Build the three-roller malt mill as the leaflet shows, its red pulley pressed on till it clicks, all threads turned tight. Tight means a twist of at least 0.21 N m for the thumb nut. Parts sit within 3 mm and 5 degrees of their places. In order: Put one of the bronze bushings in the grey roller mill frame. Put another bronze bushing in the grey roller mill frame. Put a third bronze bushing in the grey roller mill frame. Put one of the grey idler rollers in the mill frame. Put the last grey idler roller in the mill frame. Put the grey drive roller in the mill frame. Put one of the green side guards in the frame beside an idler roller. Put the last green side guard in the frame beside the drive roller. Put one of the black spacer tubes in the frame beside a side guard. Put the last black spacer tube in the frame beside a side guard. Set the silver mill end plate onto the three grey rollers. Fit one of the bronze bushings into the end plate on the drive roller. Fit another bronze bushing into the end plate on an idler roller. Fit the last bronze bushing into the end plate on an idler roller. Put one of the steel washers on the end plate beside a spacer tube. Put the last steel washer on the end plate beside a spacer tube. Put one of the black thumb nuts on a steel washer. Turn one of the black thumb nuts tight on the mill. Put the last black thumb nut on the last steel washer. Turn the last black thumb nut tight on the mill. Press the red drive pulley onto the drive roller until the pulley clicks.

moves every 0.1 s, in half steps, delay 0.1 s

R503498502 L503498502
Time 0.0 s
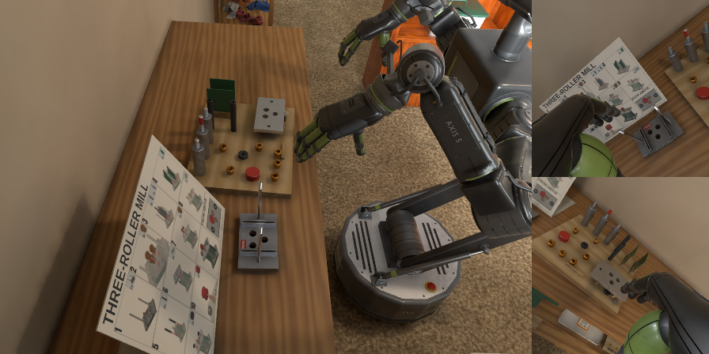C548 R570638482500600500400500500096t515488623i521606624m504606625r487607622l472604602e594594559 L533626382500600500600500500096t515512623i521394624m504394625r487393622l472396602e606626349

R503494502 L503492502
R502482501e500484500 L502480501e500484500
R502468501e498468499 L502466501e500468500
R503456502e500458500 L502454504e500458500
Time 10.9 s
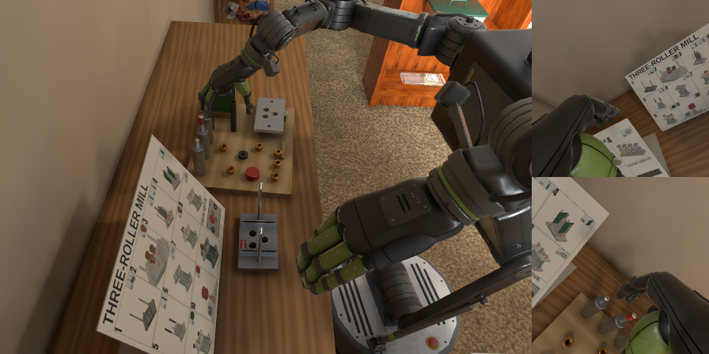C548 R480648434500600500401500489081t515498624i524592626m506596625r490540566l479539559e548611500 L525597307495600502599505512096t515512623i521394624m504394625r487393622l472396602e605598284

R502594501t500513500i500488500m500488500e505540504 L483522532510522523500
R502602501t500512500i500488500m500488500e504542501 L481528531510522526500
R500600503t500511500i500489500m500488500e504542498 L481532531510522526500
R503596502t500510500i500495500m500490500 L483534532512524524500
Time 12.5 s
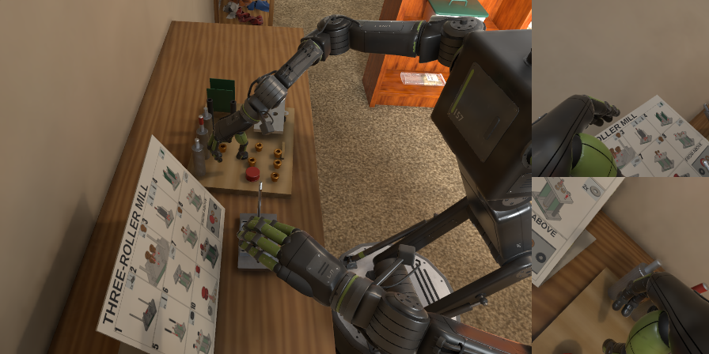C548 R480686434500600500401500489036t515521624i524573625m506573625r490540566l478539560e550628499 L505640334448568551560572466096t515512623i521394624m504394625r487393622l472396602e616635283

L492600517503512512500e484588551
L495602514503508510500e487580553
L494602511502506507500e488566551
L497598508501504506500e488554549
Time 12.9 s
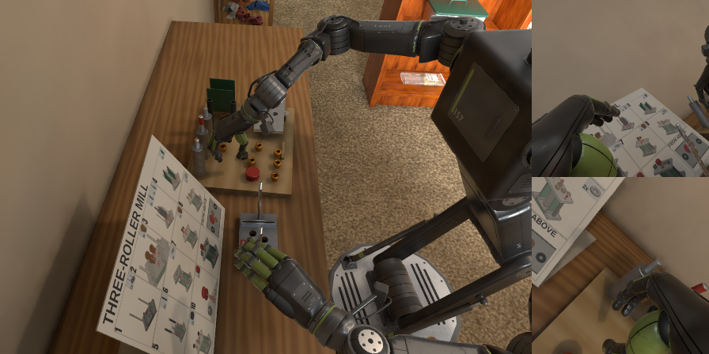C548 R480686434500600500401500489037t515521624i524573625m506573625r490540566l478539560e550628499 L503663337447562558551578464096t515512623i521394624m504394625r487393622l472396602e614654293

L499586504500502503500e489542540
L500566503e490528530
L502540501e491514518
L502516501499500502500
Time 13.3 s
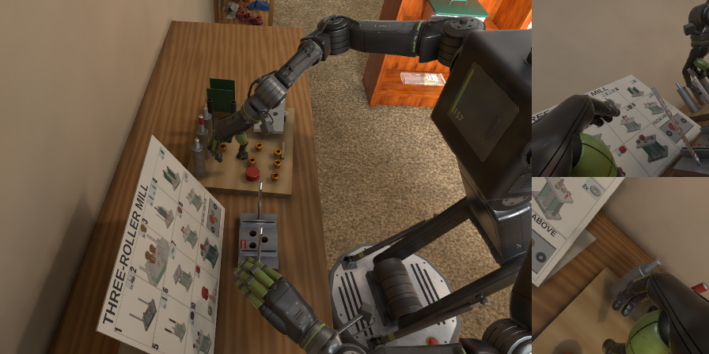C548 R480686434500600500401500489037t515521624i524573625m506573625r490540566l478539560e550628499 L502681337446560559549579464096t515512623i521394624m504394625r487393622l472396602e612664302

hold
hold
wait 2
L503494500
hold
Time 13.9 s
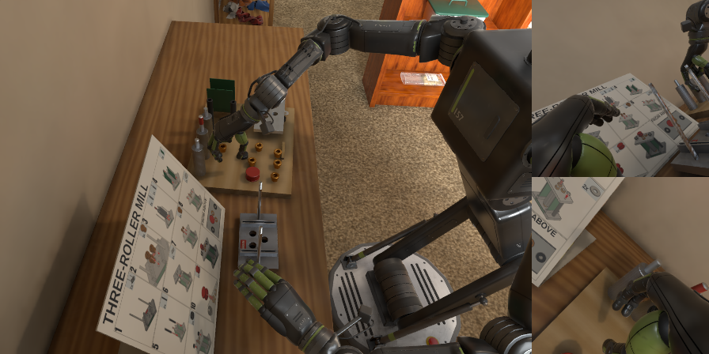C548 R480686434500600500401500489037t515521624i524573625m506573625r490540566l478539560e550628499 L502682338446560559548579463096t515512623i521394624m504394625r487393622l472396602e612665303

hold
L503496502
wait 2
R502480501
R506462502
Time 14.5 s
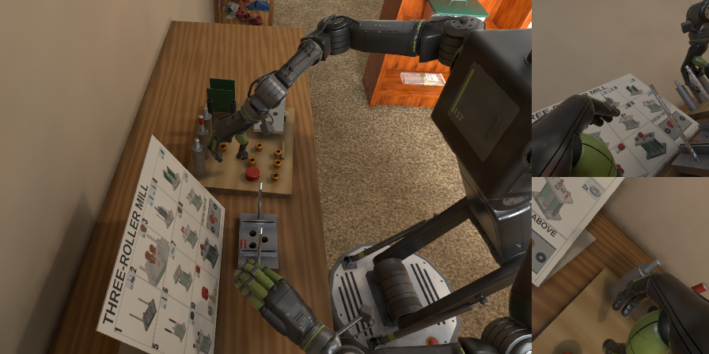C548 R480686434500600500401500489037t515521624i524573625m506573625r490540566l478539560e550628499 L503681338446560559549579463096t515512623i521394624m504394625r487393622l472396602e612664302

R521454509500492500500
R537460518500482500500
R549480525500474500500
R556504529500470500500e534492551
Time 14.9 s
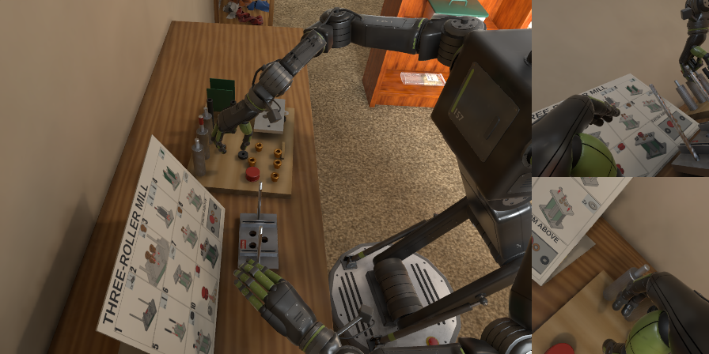C548 R484678436500600500401500483037t515521624i524573625m506573625r490540566l478539560e553625505 L503681337446560559548579463096t515512623i521394624m504394625r487393622l472396602e612664302

R553530526500472500500 L502498501
R544544522500476500500
R527544514501486498500
R511536506
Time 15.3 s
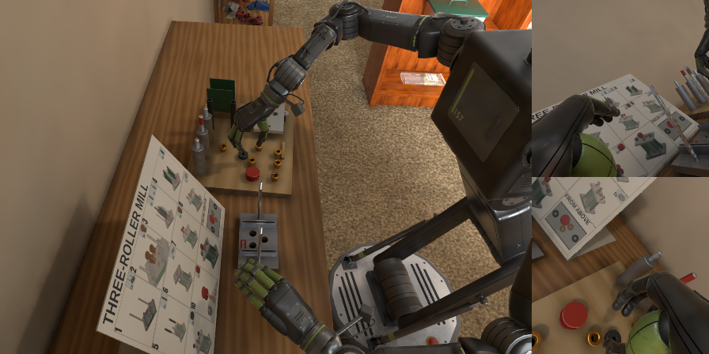C548 R495683442500600500407500463037t515521624i524573625m506573625r490540566l478539560e560625515 L503681338446560559548579463096t515512623i521394624m504394625r487393622l472396602e612665302

R502520501
hold
hold
hold
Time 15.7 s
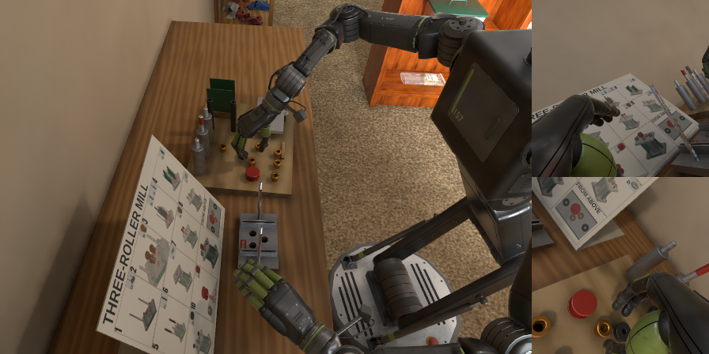C548 R496688442500600501408501461037t515521624i524573625m506573625r490540566l478539560e561627515 L503681338446560559548579463096t515512623i521394624m504394625r487393622l472396602e612665302

hold
R503516500
R503536500
R503540500
R501528498499498502500
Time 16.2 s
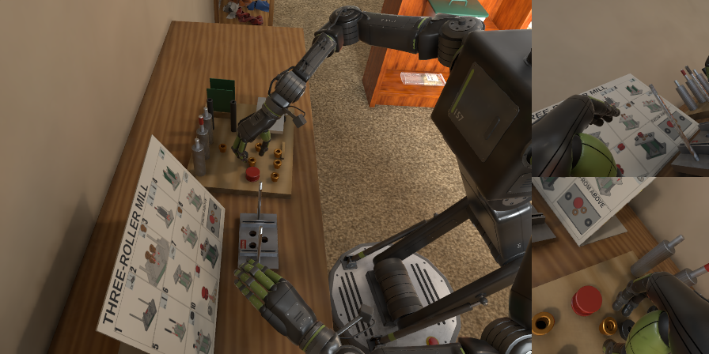C548 R497694442501600501408501461037t515521624i524573625m506573625r490540566l478539560e561629515 L503681338446560559548579463096t515512623i521394624m504394625r487393622l472396602e612665302

R502514501
R502502501500500500500
R502498501
hold
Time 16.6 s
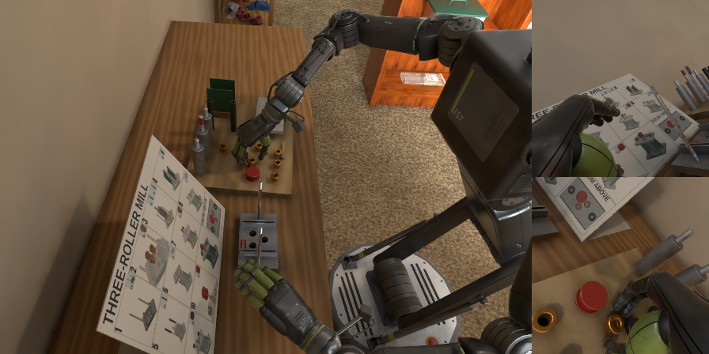C548 R496697442500600500408500461037t515521624i524573625m506573625r490540566l478539560e561631514 L503681338446560559548579463096t515512623i521394624m504394625r487393622l472396602e612665302

Rt500506500i500494500m500495500
Rt500512500i500488500m500489500
R503500500m500489500
Rt501508498i499496499m500496499r500500499l500500499
Rt502520493i498491496m500493496r500500497l501500497
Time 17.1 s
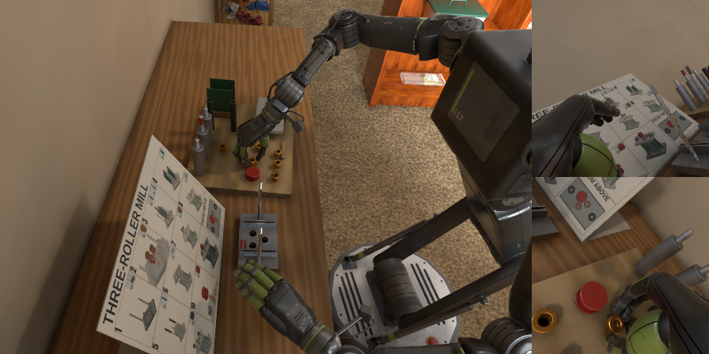C548 R496697442500600500408500461019t515530624i524564626m506564625r490540566l478539560e561631514 L503681338446560559548579463096t515512623i521394624m504394625r487393622l472396602e612665302

Rt504532486i498485494m500487493
Rt504532485i498482493m499485493r500500497l501501497
Rt504532485i497482493m499484493r500500497l501500497
Rt504531486i496481493l500500498
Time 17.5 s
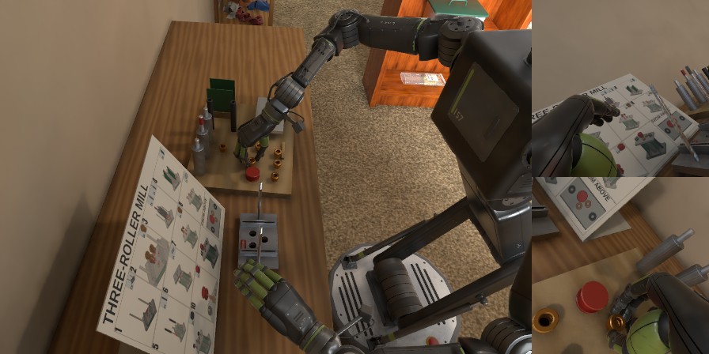C548 R496697442500600500408501461014t515534623i524563625m506563624r490540563l479539557e561631514 L503681338446560559548579463096t515512623i521394624m504394625r487393622l472396602e612665302

Rr500500497l500500498
Rr500500497l500500498
Rt505530486i498482493m500486494l500501498
Rt504528488i498483494m500487495r499501498l500501498
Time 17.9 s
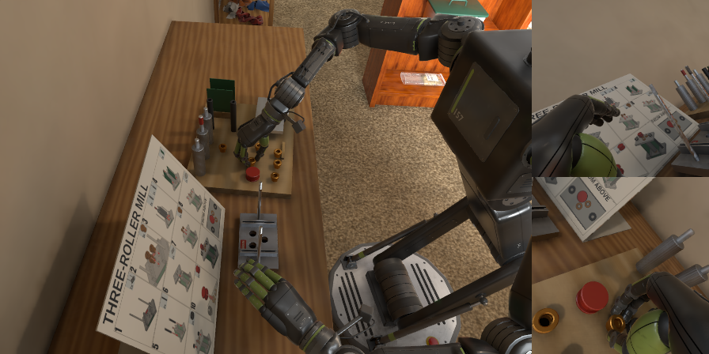C548 R497697442500600500408501461014t515533623i523563625m505562624r491540560l479540554e561631514 L503681338446560559548579463096t515512623i521394624m504394625r487393622l472396602e612665302

R502494501t504526489i498484495m500488495r499501498
R502476501i497485495l500501498
R501452496t504524490i497486495m500489495r500501499
R502430478502504501500t503523491l500501499e483472489
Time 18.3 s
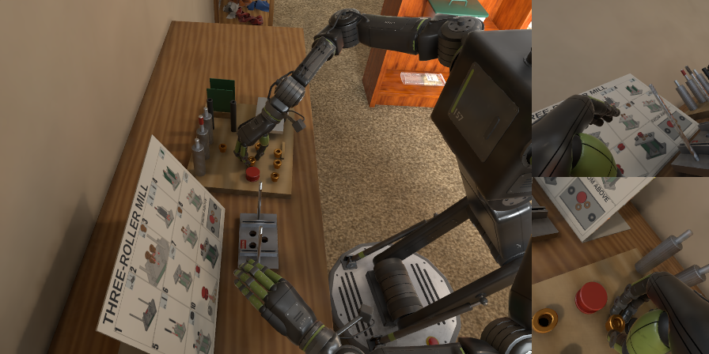C548 R496695442501600500408501461014t515533623i524563625m505562624r490541557l478541552e561630514 L503681338446560559548579463096t515512623i521394624m504394625r487393622l472396602e612665302

R503420457504508501500t503522492i498486495m500490496r500502499e470468474
R503424434506510502500t503521492
R503434418507512501500i498487495
R501440410509514502500m500491496
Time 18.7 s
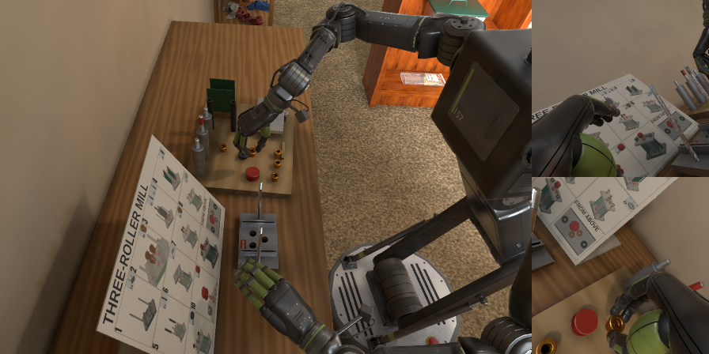C548 R497679434499600503406500465015t515533623i524563625m506562624r490542556l478542551e555625509 L503681338446560559548579463096t515512623i521394624m504394625r487393622l472396602e612665302

R501442407509516502500t503522492m500490496
R504444407509516502500t503523491i498486495e453470400
R505446408509514502500t503524490m500489495
R503446408508514503500
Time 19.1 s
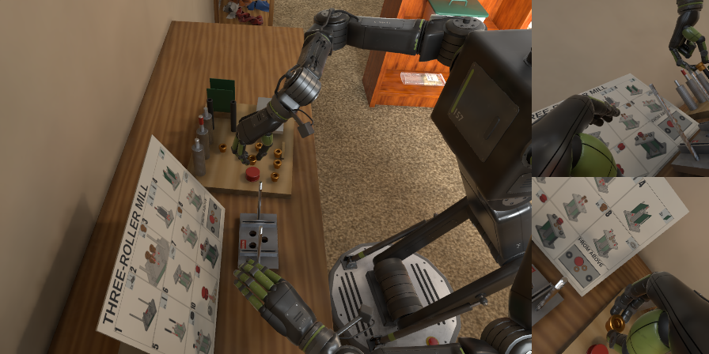C548 R497667414499600510403501477015t515533623i523563625m506562624r490543556l478542551e544620489 L502681337446560559549579463096t515512623i521394624m504394625r487393622l472396602e612664302

R503448408508516503500t503525490
R503454408509516502500i498485495
R503462411509514502500e498468379
R503484431506510502500
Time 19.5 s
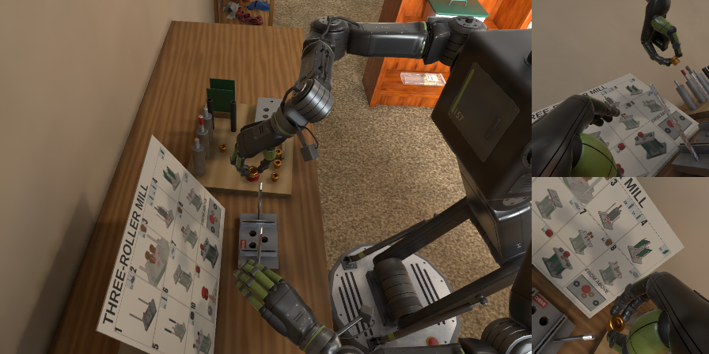C548 R497656393499599516401501488015t515533623i524563625m506562624r490543556l478542551e540614464 L503681337446560559548579463096t515512623i521394624m504394625r487393622l472396602e612664302

R503502457503508502500
R501506483
R501502498t504523491i497486495
hold
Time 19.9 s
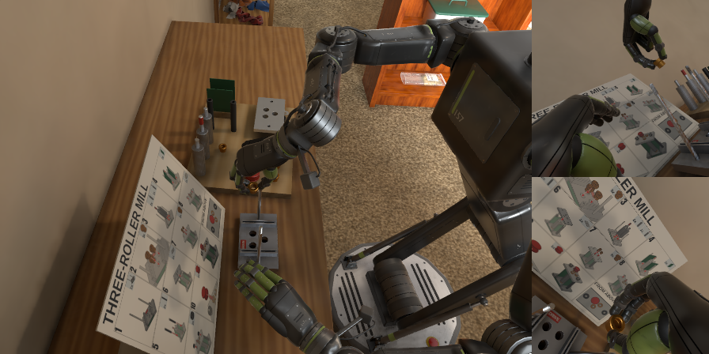C548 R497655382499598520400500495014t514533623i524563625m506562624r490543556l478542551e541611449 L503681337446560559548579463096t515512623i521394624m504394625r487393622l472396602e612665302

hold
R506520505
R512546507502498501500
R509568507
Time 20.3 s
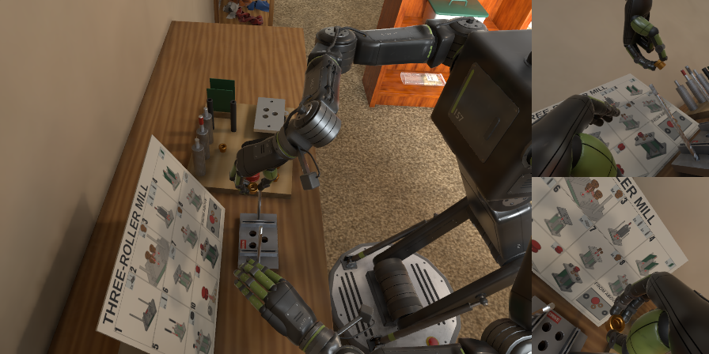C548 R497657382499598520400500494015t515533623i524563625m506562624r490543556l478542551e541613450 L503681337446560559548579463096t515512623i521394624m504394625r487393622l472396602e612665302

R504578505
R502586504e505540494
R502586501
R502586501
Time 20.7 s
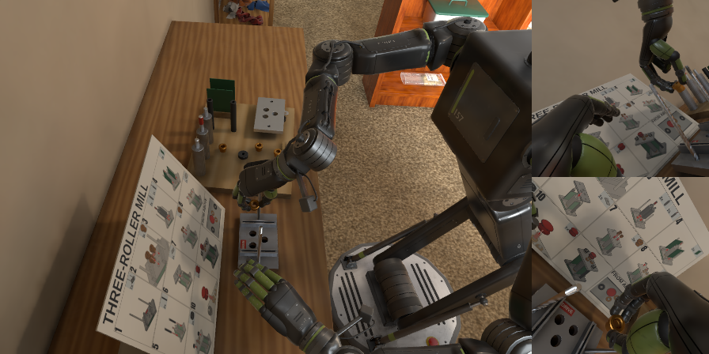C548 R498674383499598520400500494015t515533623i524563625m506562624r490543556l478542551e542621450 L503681337446560559548579463096t515512623i521394624m504394625r487393622l472396602e612665302

R503584502
R503568502
R502550501
R502526501
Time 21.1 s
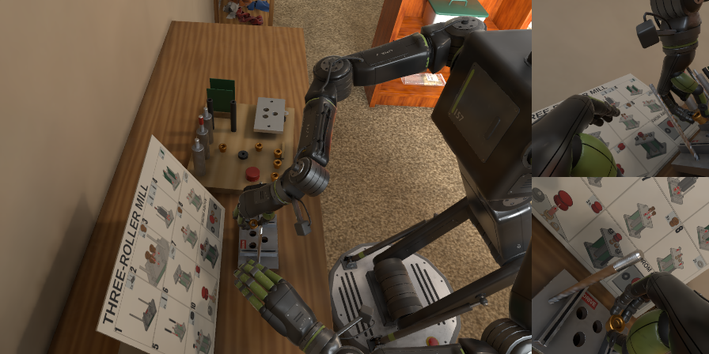C548 R498693383499598520400500494015t515533623i524563625m506562624r490543556l478542551e544631449 L503681337446560559548579463096t515512623i521394624m504394625r487393622l472396602e612664302

hold
hold
R502496504
hold
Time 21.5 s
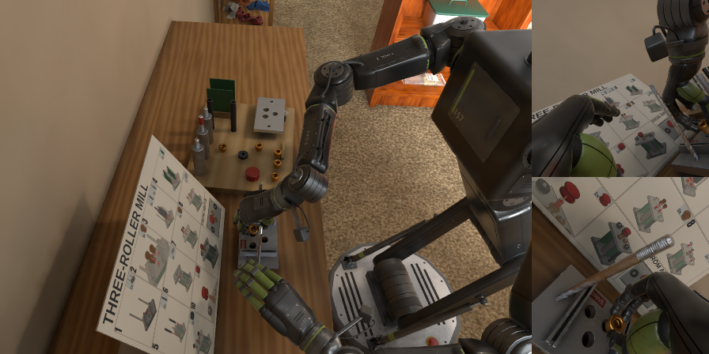C548 R499696383499598520400500494015t515533623i524563625m506562624r490543556l478542551e545633448 L503681337446560559548579463096t515512623i521394624m504394625r487393622l472396602e612664302

R502500501
R503502500
R503504500
R502504501
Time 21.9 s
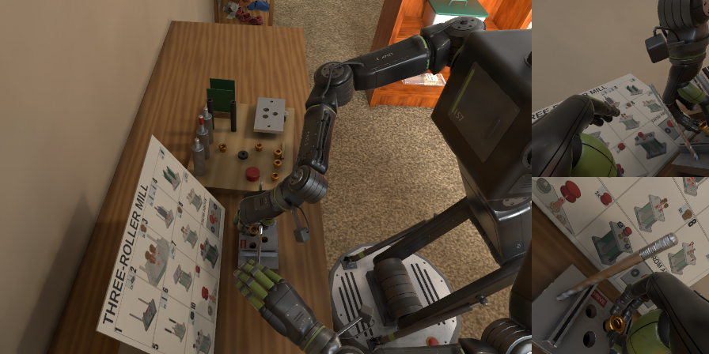C548 R499697382499598520400500494015t515533623i524563625m506562624r490543556l478542551e545633448 L503681337446560559548579463096t515512623i521394624m504394625r487393622l472396602e612664302

R502504501
hold
R501500498
hold
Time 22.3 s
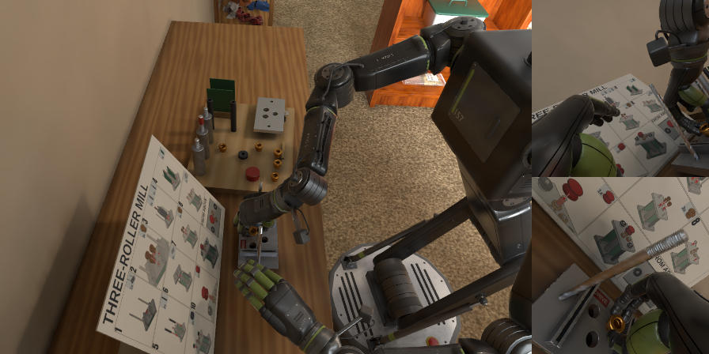C548 R499698382499598520400500494015t515533623i524563625m506562624r490543556l478542551e545634448 L503681337446560559548579463096t515512623i521394624m504394625r487393622l472396602e612664302

R503500500
hold
R503500502
R502502504
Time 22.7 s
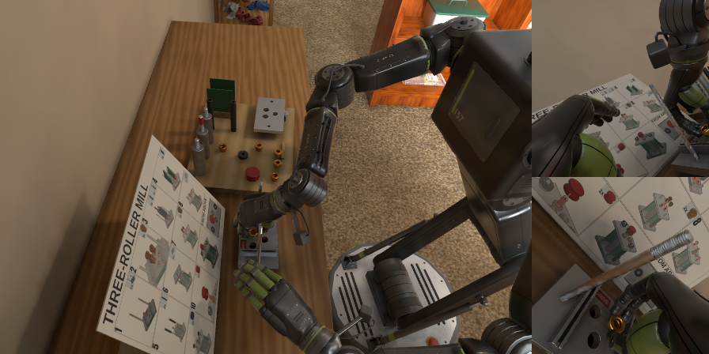C548 R499698382498598520400500494015t515533623i524563625m506562624r490543556l478542551e545634447 L503681337446560559548579463096t515512623i521394624m504394625r487393622l472396602e612664302

hold
hold
R502498501t502524491m500490496
Re499494494
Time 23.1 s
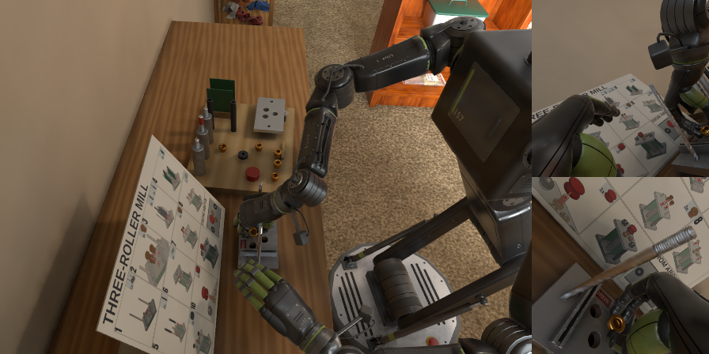C548 R499699382498598520400500494015t515533623i524563625m506562624r490543556l478542551e545635447 L503681337446560559548579463096t515512623i521394624m504394625r487393622l472396602e612664302

hold
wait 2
R502500501t504523491
R502502501
R503504502t503517494i499490496m500492497
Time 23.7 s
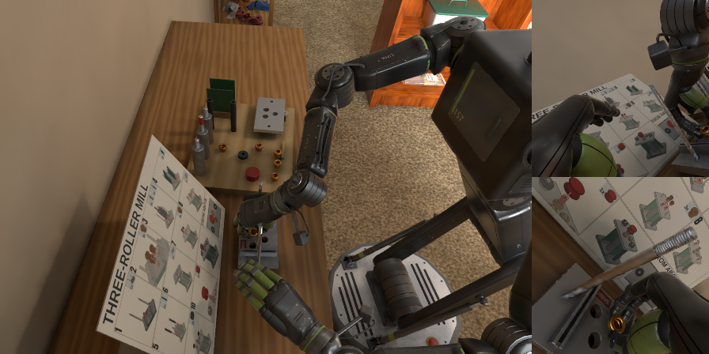C548 R498699382498598520400500494015t513533623i523562625m506563624r490543556l478542551e545634447 L503681337446560559548579463096t515512623i521394624m504394625r487393622l472396602e612664302

Rt501506498i500497499m500497499
Rt500499500i500501500m500501500
Rt500497500i500504501m500503500
Rt500497500i500505501m500504500
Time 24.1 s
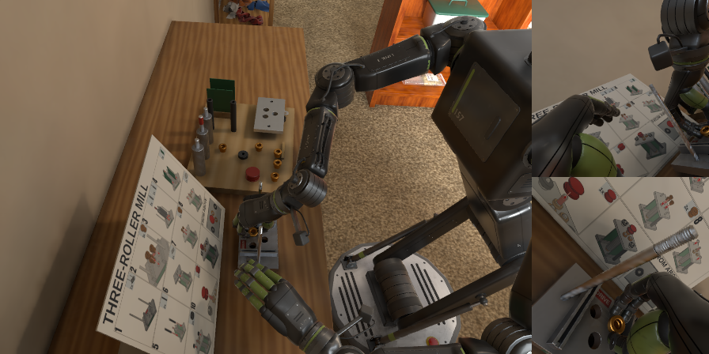C548 R498699382498598520400499494017t513531624i524562625m506563625r490543556l478542551e545634447 L503681337446560559548579463096t515512623i521394624m504394625r487393622l472396602e612664303

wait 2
Ri500505501m500499500
Ri501506501m500499500
Ri501507501
Ri501507501
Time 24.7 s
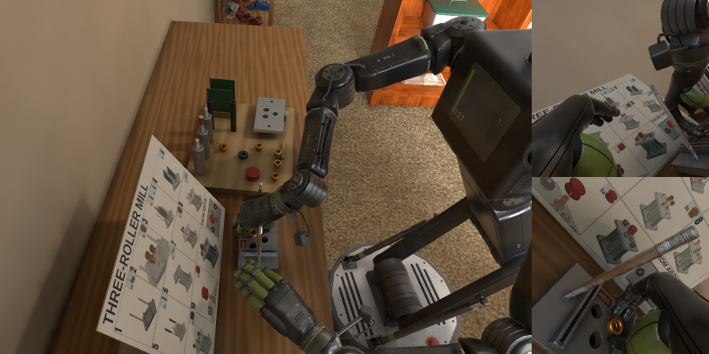C548 R499699382498598520400499494022t513528624i523564624m506566625r490543556l478542551e545634447 L503681337446560559548579463096t515512623i521394624m504394625r487393622l472396602e612664303

Ri501507501
Ri501507501
R499498504
R499478504i501506502
R502450504
R503418502t501499500i500498500m500501500r500500503l500499503
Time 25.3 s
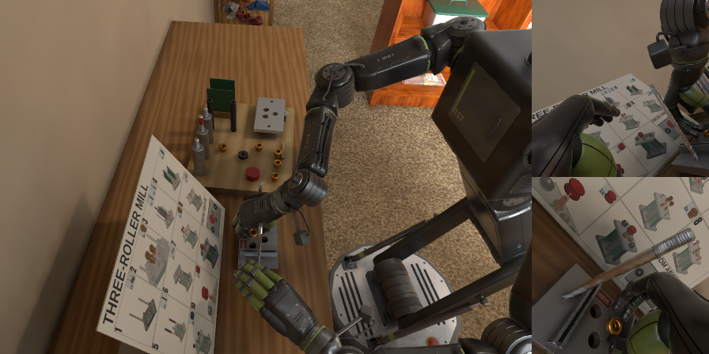C548 R498698382498598520400500494026t513528624i524571625m506566625r490543556l478542551e545633447 L503681337446560559548579463096t515512623i521394624m504394625r487393622l472396602e612664303

R502396504t501493500i500501499m500506500r500499504e485446509
R504388508500498500500t501493501m500507501r500498507l501498506e486442512
R508390516498496499500t501495501i500502500l500499503e488442526
R514406544495488496500r500501503l500500503
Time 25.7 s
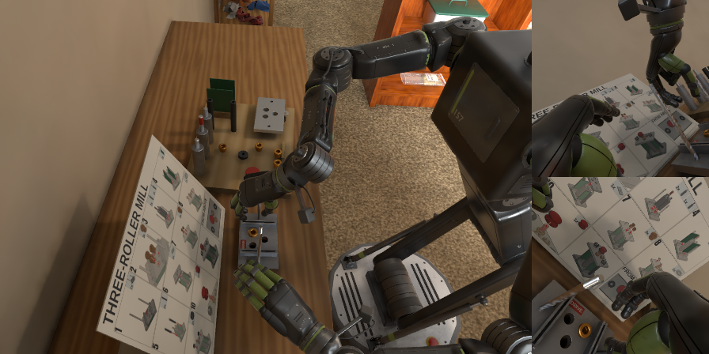C548 R499677382498598520400499493033t514523624i524572625m506571625r490541560l478540554e542623450 L503681337446560559548579463096t515512623i521394624m504394625r487393622l472396602e612665302

R522426570492478497500r500500502l500500502
R527456592488470496500r500500502
R530486605486466495500
R533510607489466494500l501500501
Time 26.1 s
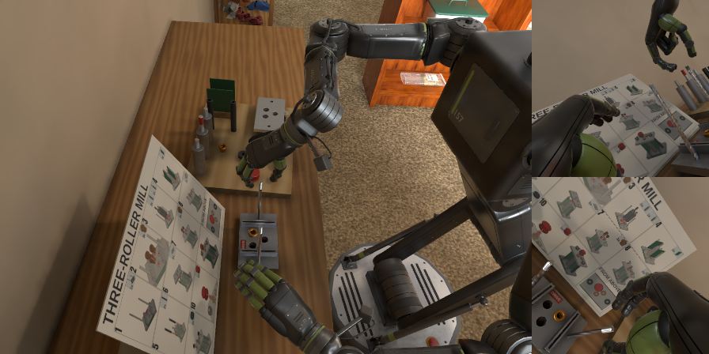C548 R502661396497599514402500478037t515521625i524573626m506573626r490541564l478540558e540616471 L503681337446560559548580463096t515512623i521394624m504394625r487393622l472396602e612665302

R533524604489466494500r500499501e549518636
R531544597489468494500e560520628
R528562588489470494500l500499501
R521580567491478495500
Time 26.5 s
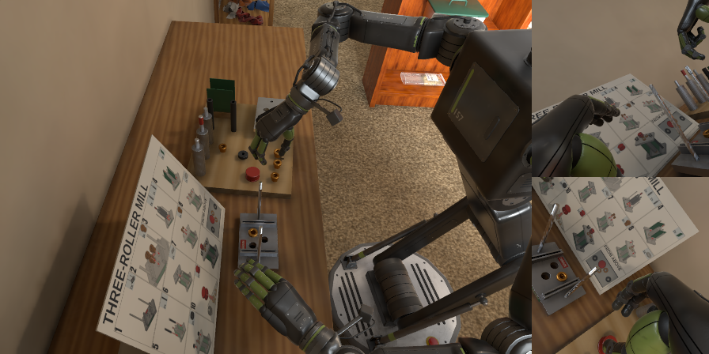C548 R509666418499600505411501454037t515521625i524573626m506573626r490540566l479540559e550620502 L503681337446560559548579463096t515512623i521394624m504394625r487393622l472396602e612665302

R514588547494486498500
R507578523498492499500
R504556508
R503528500
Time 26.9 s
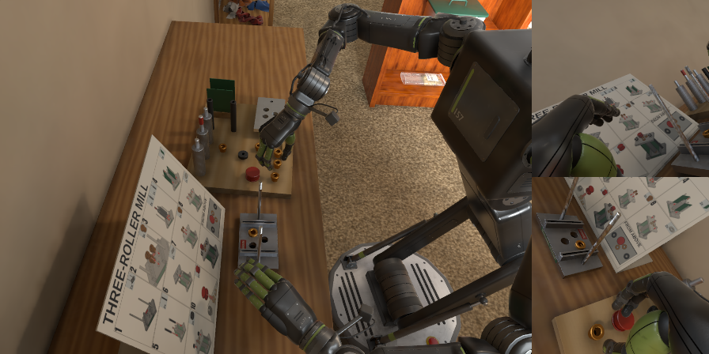C548 R512684428501600500418501443037t515521625i524573626m506573626r490540566l479539560e560628514 L503681338446560559548579463096t515512623i521394624m504394625r487393622l472396602e612665302

R503508500
R502498501
hold
hold
hold
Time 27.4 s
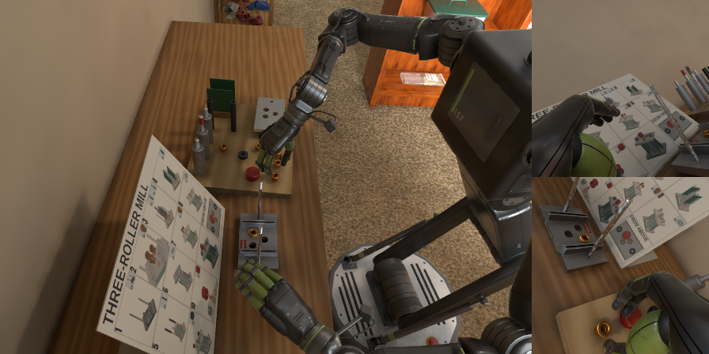C548 R512688428501600500418501443037t515521625i524573626m506573626r490540566l479539560e560629513 L503681338446560559548579463096t515512623i521394624m504394625r487393622l472396602e612665302

R502518501
R502538501
R503540502e501512496
R502530501
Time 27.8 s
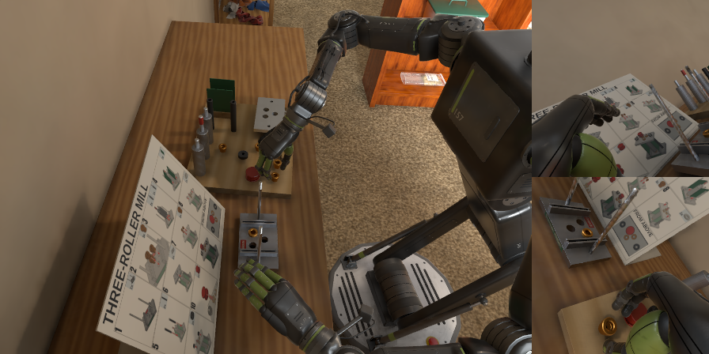C548 R512694428501600501418501443037t515521625i524573626m506573626r490540566l479539560e560631513 L503681338446560559548579463096t515512623i521394624m504394625r487393622l472396602e612665302

R503514500
R503504500
hold
Rt500507500i500493500m501494500
Rt501504499i500497499m501498499
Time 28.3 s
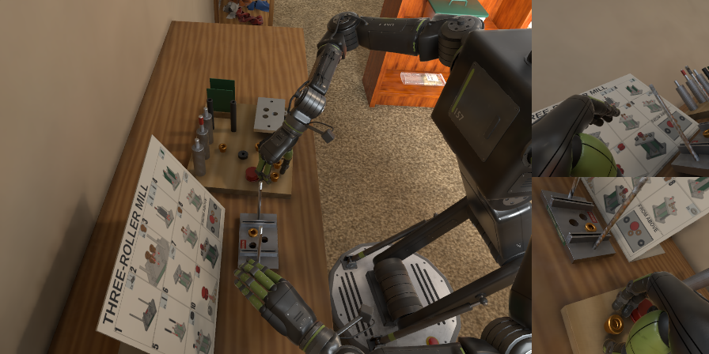C548 R512697428501600500418501443036t515521625i524573626m506573626r490540566l479539560e560633512 L503681338446560559548579463096t515512623i521394624m504394625r487393622l472396602e612664303

Rt501516496i499492498m500492497r500500498l500501498
Rt500504500i500495500m500495500r500501500l501500500
Rt500501501i500498501m500497501r500500501
Rt500493502i500504501m500498502r500500501l500500501
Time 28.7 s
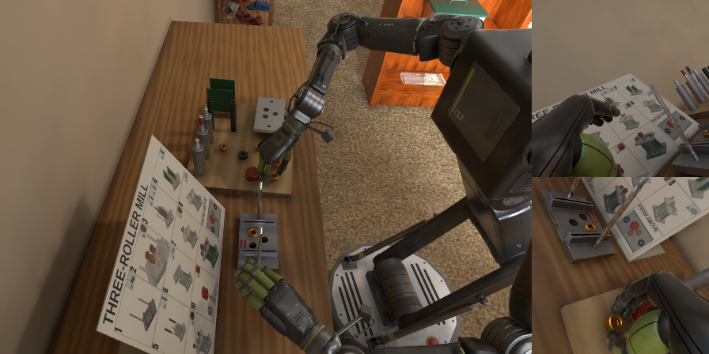C548 R512697428501600500418501443020t515531623i524566625m506565625r490540565l479539559e560633512 L503681338446560559548579463096t515512623i521394624m504394625r487393622l472396602e612664303

Rm500496500
Rt501514496i499491498m500493497r500500498l500500499
Rt503530489i498482495m499488494r500500497l501500497
Rt504537483i497479493m499486492r500500497
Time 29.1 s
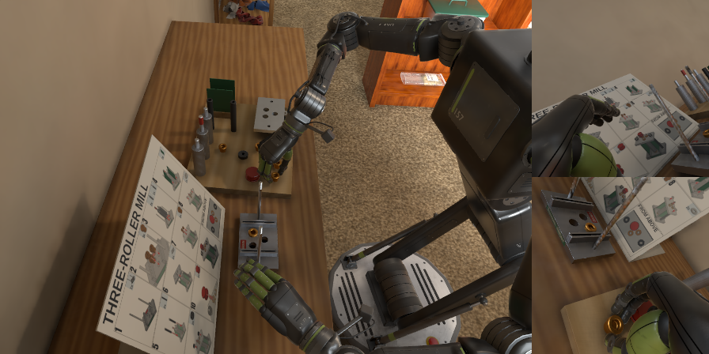C548 R512697428501600500418501443017t516531624i524564625m506561624r490540565l479539559e560632512 L503681338446560559548579463096t515512623i521394624m504394625r487393622l472396602e612664303

Rt503530487i498484494m499486493r500500497l501500497
Rt502522492i498487496m500490496r500500497l501500498
Rr500500497l500500498
Rt502521492m500492497r500500497l500500498
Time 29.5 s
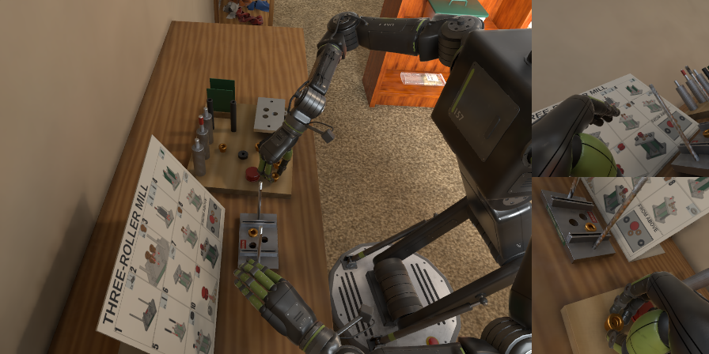C548 R512697428501600500418501443014t516533623i525564625m506560623r490540561l479539555e560633512 L503681338446560559548579463096t515512623i521394624m504394625r487393622l472396602e612664303

Rt501519493m500493497r500500497l500500498
Rt501518494i498488496l500501498
Rt501517494m500494497r500501498l500501498
Rt501516495m500494498
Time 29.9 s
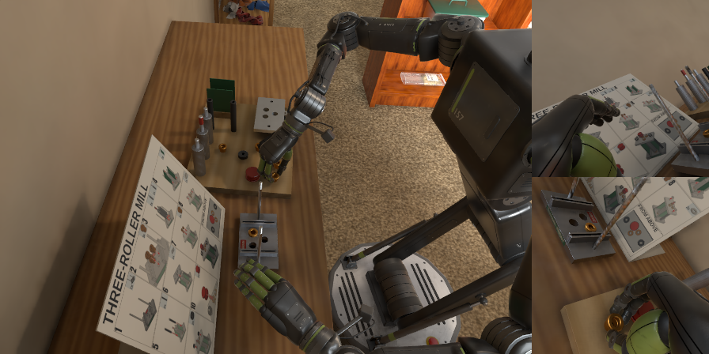C548 R512697428501600500418501443014t515533623i525564625m506560624r491540558l479540553e560632512 L503681338446560559548579463096t515512623i521394624m504394625r487393622l472396602e612664303

Ri497489497l500501499
Rr499501499
Rl500501499
R502494501
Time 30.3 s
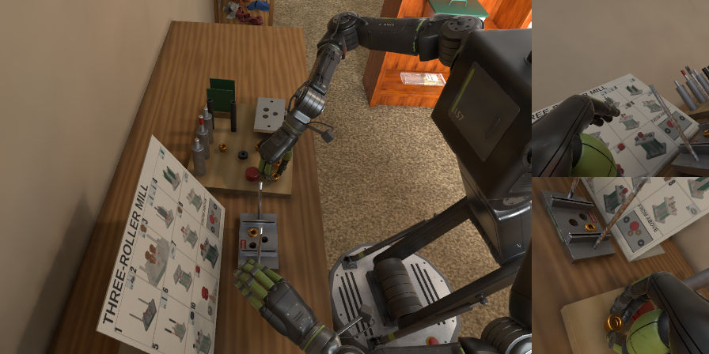C548 R512697428501600500418501443015t515532624i524564625m506560624r490541557l478541552e560632512 L503681338446560559548579463096t515512623i521394624m504394625r487393622l472396602e612664303

R502476501t501515495m500495498r500501499
R503450500
R502424494i498490497r500502499
R500404487
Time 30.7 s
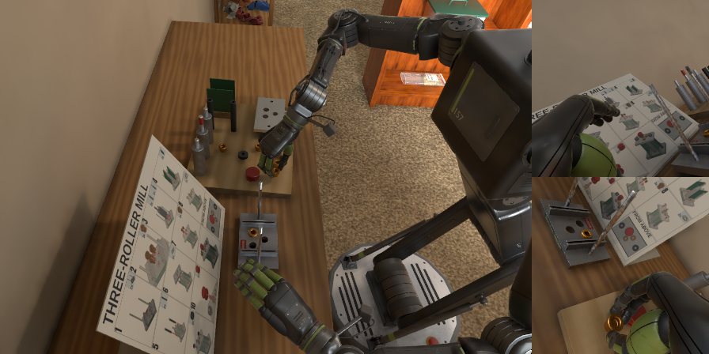C548 R512689428501600500418501443015t515532624i524564625m506560624r490542556l478541551e560630513 L503681338446560559548579463096t515512623i521394624m504394625r487393622l472396602e612664303

R498400473502502501500
R497404458503502502500i498489496e465458467
R495416441506502502500
R492430425506504502500
